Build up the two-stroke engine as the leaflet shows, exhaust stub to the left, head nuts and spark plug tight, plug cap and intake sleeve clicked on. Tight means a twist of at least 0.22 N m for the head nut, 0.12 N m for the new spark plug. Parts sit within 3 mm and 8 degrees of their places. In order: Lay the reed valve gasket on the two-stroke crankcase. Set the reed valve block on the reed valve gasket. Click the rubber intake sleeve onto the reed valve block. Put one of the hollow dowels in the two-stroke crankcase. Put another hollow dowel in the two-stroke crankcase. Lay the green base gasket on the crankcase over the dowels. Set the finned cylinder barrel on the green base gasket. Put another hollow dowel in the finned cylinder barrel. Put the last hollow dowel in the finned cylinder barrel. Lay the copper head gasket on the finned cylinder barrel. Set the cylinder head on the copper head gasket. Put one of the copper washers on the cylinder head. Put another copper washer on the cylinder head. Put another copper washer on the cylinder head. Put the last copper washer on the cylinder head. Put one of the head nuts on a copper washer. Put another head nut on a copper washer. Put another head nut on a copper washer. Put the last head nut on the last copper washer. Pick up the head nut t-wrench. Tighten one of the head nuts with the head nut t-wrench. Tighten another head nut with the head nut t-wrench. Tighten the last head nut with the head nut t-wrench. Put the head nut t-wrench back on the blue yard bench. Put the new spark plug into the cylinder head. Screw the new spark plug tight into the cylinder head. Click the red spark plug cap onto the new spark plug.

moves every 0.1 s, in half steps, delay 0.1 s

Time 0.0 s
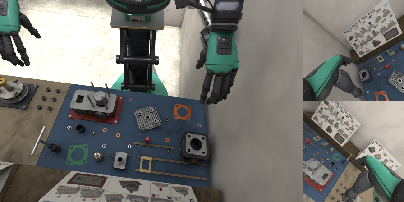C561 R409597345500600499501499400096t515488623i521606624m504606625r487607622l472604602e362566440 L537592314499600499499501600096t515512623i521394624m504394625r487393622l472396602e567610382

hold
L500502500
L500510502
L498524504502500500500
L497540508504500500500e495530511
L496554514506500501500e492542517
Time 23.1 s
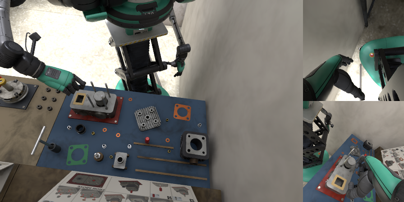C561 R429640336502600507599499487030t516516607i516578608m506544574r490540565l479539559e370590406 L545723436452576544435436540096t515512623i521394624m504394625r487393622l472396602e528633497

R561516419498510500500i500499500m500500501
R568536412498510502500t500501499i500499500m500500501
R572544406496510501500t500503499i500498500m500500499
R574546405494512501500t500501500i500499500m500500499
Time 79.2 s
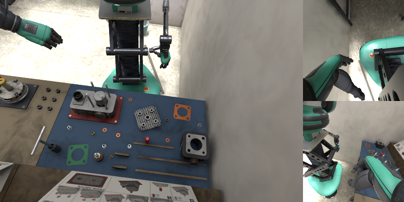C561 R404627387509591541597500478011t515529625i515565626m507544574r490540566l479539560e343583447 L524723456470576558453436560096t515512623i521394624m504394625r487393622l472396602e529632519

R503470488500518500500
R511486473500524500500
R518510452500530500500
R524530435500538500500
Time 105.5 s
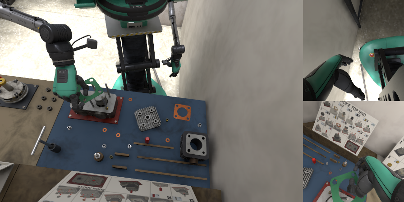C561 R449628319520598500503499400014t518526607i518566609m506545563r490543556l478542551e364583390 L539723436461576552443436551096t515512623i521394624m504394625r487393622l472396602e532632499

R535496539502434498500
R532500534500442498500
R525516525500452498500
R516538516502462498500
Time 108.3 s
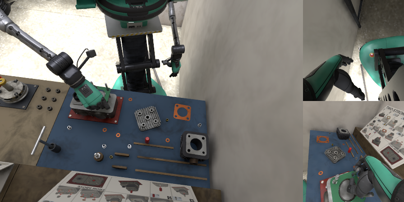C561 R457655329519597515563499422014t518526607i517566608m506544567r490542560l478541555e365588388 L539723436461576552443436551096t515512623i521394624m504394625r487393622l472396602e532632499

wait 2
Ri500497499m500500501r500500501
Rt500501500i500499500m500500501r500500501
Rt500499500i500501500m500500499r500500499
Rt500498500m500500499r500500499
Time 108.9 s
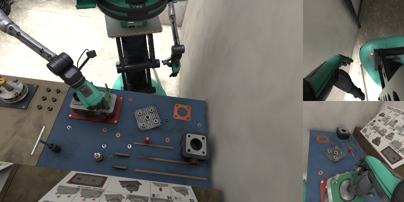C561 R457655329519597515563499422014t518526607i517566608m506544568r490542560l478541555e365588389 L539723436461576552443436551096t515512623i521394624m504394625r487393622l472396602e532632499

Rt500497500i500503500
Rt499497500i499505500m500500503r500500502l500500502
Rm500499505r500498503
Ri500502499m500499505r500498504
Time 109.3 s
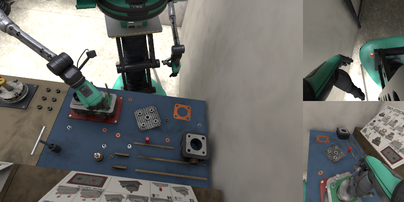C561 R457655329519597515563499422019t517523607i517570608m506544569r490542561l478541556e365588389 L539723436461576552443436551096t515512623i521394624m504394625r487393622l472396602e532632499

Rm500500504r500498503l500500502
Rr500500502
Rr500500502
Rm500500501r500501502l501499502
hold
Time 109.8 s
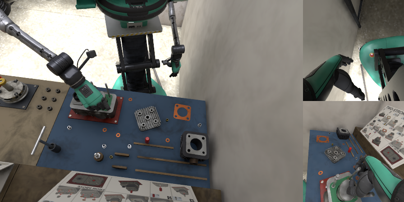C561 R457655329519597515563499422020t517522607i517571607m506544574r490540566l479540559e365588389 L539723436461576552443436551096t515512623i521394624m504394625r487393622l472396602e532632499

R500498500
R500484500
R500466500
R500448500
R500436500
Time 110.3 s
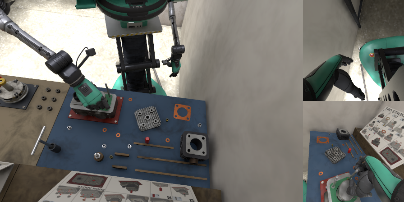C561 R457650329520597515563499422020t517522607i517571607m506544574r490540566l479539560e364587390 L539723436461576552443436551096t515512623i521394624m504394625r487393622l472396602e532632499

R500438500
R500448498
R500454498
R500456500
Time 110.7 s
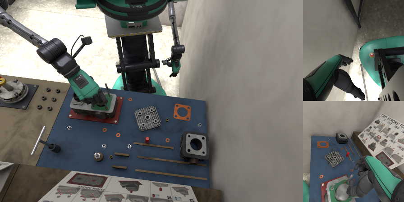C561 R457638329519597514563499422020t517522607i517571607m506544574r490540566l479539560e364585391 L539723436461576552443436551096t515512623i521394624m504394625r487393622l472396602e532632499

R500460500
R502468500
R502480500
hold
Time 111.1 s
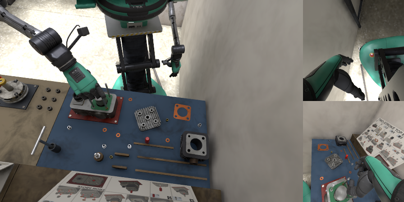C561 R457631329520597514563499422020t517522607i517571607m506544574r490540566l479539560e364584391 L539723436461576552443436551096t515512623i521394624m504394625r487393622l472396602e532632499

hold
hold
B501500504
B505500516
B510501533
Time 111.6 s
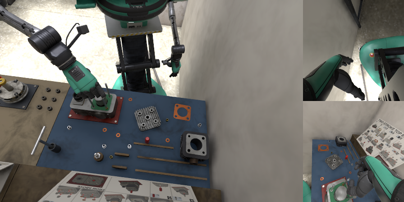C561 R458630329519597515564499423020t517522607i517571607m506544574r490540566l479539560e365584388 L539723436460576551442436550096t515512623i521394624m504394625r487393622l472396602e531632499

B514501548
B517501559
B519501566
B519502567
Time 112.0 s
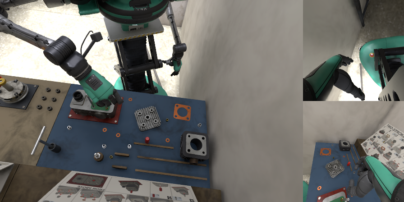C561 R477630320517597518574499433020t517522607i517571607m506544574r490540566l479539560e377584363 L541723439453576545435436541096t515512623i521394624m504394625r487393622l472396602e524632500

B518502561
B515501551
B511501537
B505500519
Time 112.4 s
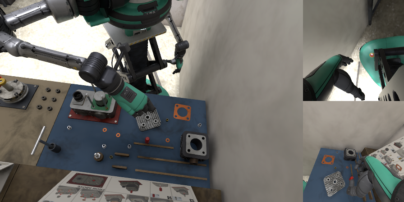C561 R500630314514597520585499447020t517522607i517571607m506544574r490540566l479539560e393584342 L543723442446576536430435530096t515512623i521394624m504394625r487393622l472396602e516632499

hold
hold
hold
hold
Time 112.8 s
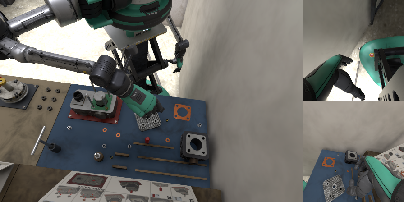C561 R502630314514597520586499448020t517522607i517571607m506544574r490540566l479539560e394584340 L543723442445576535429436528096t515512623i521394624m504394625r487393622l472396602e516632499

hold
Rt500500502i499502504m500500502
Rt501493510i499510512m499502515r500499506l500499502
Rt502480517i501523517m498516537r498505532l502496516
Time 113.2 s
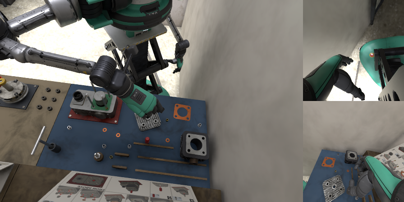C561 R502630314513597520586499448021t517522608i516573610m506543576r490540566l479539560e394584340 L543723442445576535429436528096t515512623i521394624m504394625r487393622l472396602e516632499

Rt499471514i502529511m498548546r496533552l498514541
Rt499475506i505519504m499558533r495560546l493549544
Rt497485499m500539512r496556522l492562525
Ri503504499m500520500r501536502l495544504
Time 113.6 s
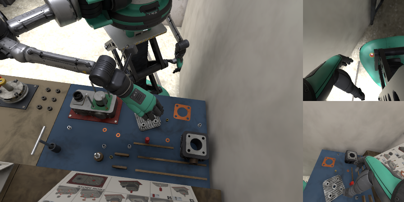C561 R502630314513597520586499448091t517492624i519603625m504594626r485583623l475568608e394584341 L543723442445576535429436528096t515512623i521394624m504394625r487393622l472396602e516632499

Rt499497499m500508499r502514498l499523493
Rm500506500r503506499
Rl500505497
hold
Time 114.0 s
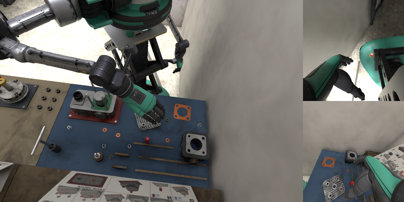C561 R502630314513597520586499448096t515488623i521606624m504606625r488606622l473600604e394584341 L543723442445576535429436528096t515512623i521394624m504394625r487393622l472396602e516632499

Rl499504498
hold
hold
hold
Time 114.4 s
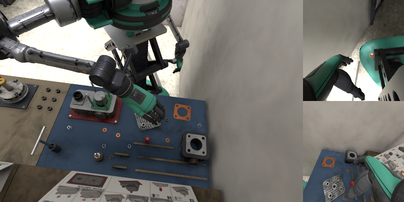C561 R502630314513597520586499448096t515487623i521606624m504607625r488606622l472604602e394584341 L543723442445576535429436528096t515512623i521394624m504394625r487393622l472396602e516632499

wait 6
R500482500500508502500t500508502i500492502m500497500r500498500l500498501
R502466500500516502500t500513502i500486502m500491500r500492500l500494503
R506466497500524502500t500516501i500484501m500488500r500488500l501492504
R511480493501532504500t499512500i500489500m500488500r500489500
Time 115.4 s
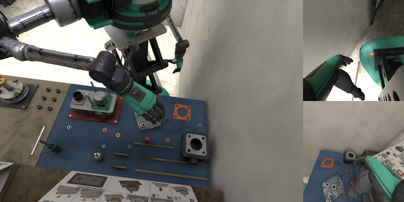C561 R503626314514597519581500442085t516497625i521595626m504600625r488601622l472600604e394584340 L543723442445576535429436528096t515512623i521394624m504394625r487393622l472396602e516632499

R519496490503540506500t499509499i500490499m500488500r500489500l500495502
R528512485503548506500t500511500i500488500m500488500r500489500l500493503
R534522482503556508500t500512500i500489500m500488500r500489500l500492502
R537526480503562508500t500505500i500495500m500489500r500488500l500488502
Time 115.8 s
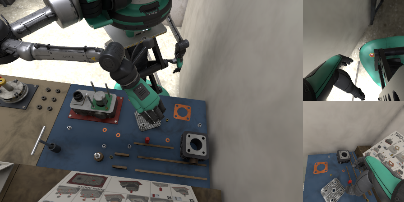C561 R507626311516597517559504419056t515511624i521580625m504585625r488586622l472592608e402585333 L543723442445576535429436528096t515512623i521394624m504394625r487393622l472396602e516632499

R539526481503566508500t500503500i500497500m500495500r500495500l500488500
R539526481505566509500t500502500m500496500r500495500l500495500e591510449
R539528481505566509500t500503500l500496500
R537526480503564508500i500498500
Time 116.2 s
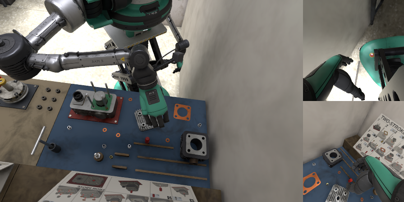C561 R515632307517598513515510402044t515517624i521576625m504577625r488577622l472580609e420588323 L543723442445576535429436528096t515512623i521394624m504394625r487393622l472396602e516632499

R536526482505564509500t500501500i499500500l500498500
R536528482505564507500i500501500
R539528481505566505500i500501500e595514486
R539526481508566503500e590512493
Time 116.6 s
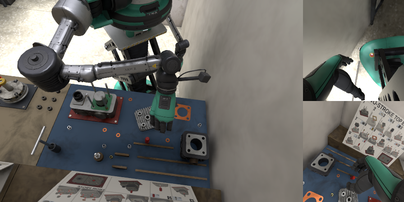C561 R523637303517598508468514406042t515518624i521575625m504576625r488576622l472578609e440592318 L543723442445576535429436528096t515512623i521394624m504394625r487393622l472396602e516632499

R537524480508564501500e583504498
R536526482508564499500e574486501
R534526482508564497500e570486505
R535524480508564497500e571500509
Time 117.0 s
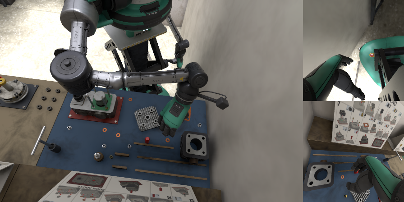C561 R531643299521598506428519433042t515518624i521576625m504576625r488576622l472578609e457591318 L543723442445576535429436528096t515512623i521394624m504394625r487393622l472396602e516632499

R535526480508564499500e573512515
R537526480508564499500
R536522482508562497500
R532524484506556497500
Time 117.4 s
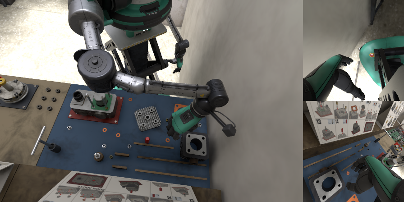C561 R539648294524597501406523475042t515518624i521576625m504576625r488576622l472578609e473594323 L543723442445576535429436528096t515512623i521394624m504394625r487393622l472396602e516632499

R524528487504548497500
R515532490504538497500
R509534495502528498500
R504532499500518498500
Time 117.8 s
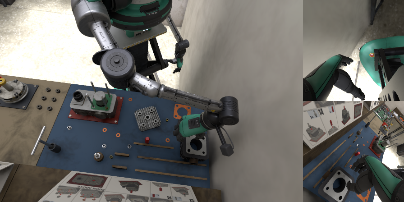C561 R544655292525597498404525508042t515518624i521576625m504576625r488576622l472578609e482597327 L543723442445576535429436528096t515512623i521394624m504394625r487393622l472396602e516632499

R500518500
R498506500
R500500500500500500500
R500500500
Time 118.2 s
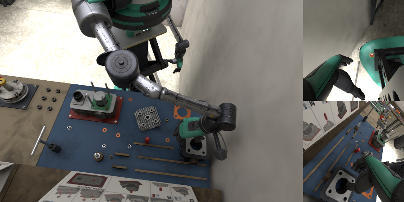C561 R544658292526597496404526513042t515518624i521576625m504576625r488576622l472578609e482598328 L543723442445576535429436528096t515512623i521394624m504394625r487393622l472396602e516632499

hold
hold
hold
R500510500
R500522500
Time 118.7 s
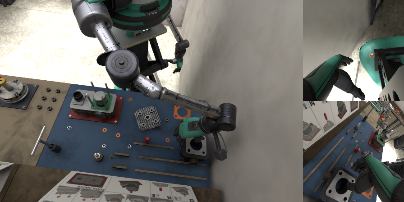C561 R544659292525597496404526514042t515518624i521576625m504576625r488576622l472578609e483598328 L543723442445576535429436528096t515512623i521394624m504394625r487393622l472396602e516632499

R500534500
R500536498
R498534500
R498528500
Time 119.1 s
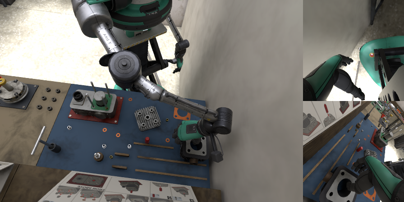C561 R544666292525597496404526514042t515518624i521576625m504576625r488576622l472578609e484602330 L543723442445576535429436528096t515512623i521394624m504394625r487393622l472396602e516632499

R500524500
R502518500
R500510500
hold
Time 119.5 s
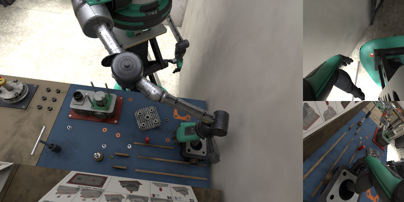C561 R544670292525597496404526513042t515518624i521576625m504576625r488576622l472578609e485603331 L543723442445576535429436528096t515512623i521394624m504394625r487393622l472396602e516632499

hold
Rt500503500i500497500m500497500r500497500l500497500
Rt500505500i500495500m500495500r500495500l500495500
Rt500505500i500495500m500495500r500495500l500495500
Rt500505500i500495500m500495500r500495500l500495500
